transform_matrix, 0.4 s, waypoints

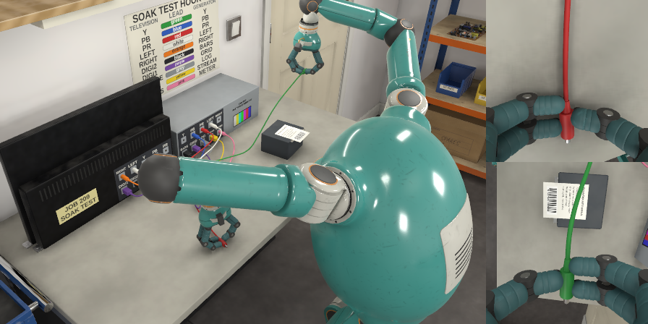R 450 -329 1125, 1 0 -100, 97 23 1, 5, tips 0 -12 128, 12 10 130, -12 11 131. L 324 238 850, -8 -12 -99, -35 -92 14, 5, tips 0 12 129, 12 -10 130, -12 -11 130. Base. Camera -318 931 1785, 52 -63 -57, -77 -64 1
right matrix: -0.226 0.974 0.012 0.450 0.974 0.226 0.002 -0.329 -0.001 0.012 -1.000 1.125; gripper: 0.005; thumb: 0.000 -0.012 0.128; index: 0.012 0.010 0.130; middle: -0.012 0.011 0.131
left matrix: 0.932 -0.354 -0.081 0.324 -0.361 -0.925 -0.118 0.238 -0.033 0.140 -0.990 0.850; gripper: 0.005; thumb: 0.000 0.012 0.129; index: 0.012 -0.010 0.130; middle: -0.012 -0.011 0.130
base: 0.000 0.000 0.000

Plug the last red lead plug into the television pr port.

right matrix: -0.226 0.974 0.012 0.450 0.974 0.226 0.002 -0.329 0.000 0.012 -1.000 1.125; gripper: 0.000; thumb: 0.000 -0.001 0.122; index: 0.012 0.000 0.125; middle: -0.012 0.000 0.125
left matrix: 0.867 -0.488 -0.098 0.340 -0.497 -0.861 -0.104 0.235 -0.034 0.139 -0.990 0.890; gripper: 0.000; thumb: 0.000 0.000 0.122; index: 0.012 -0.001 0.125; middle: -0.012 -0.001 0.125
